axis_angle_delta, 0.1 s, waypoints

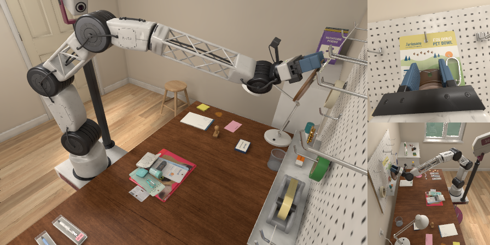R 932 343 681, 84 -6 54, -9 -100 2, 43. Camera 961 -424 901, -46 67 -58, 82 57 1

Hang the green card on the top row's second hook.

position: 2.0 0.0 -1.0; rotation: 0.10 -1.00 -0.01 12.0; gripper: 3.8
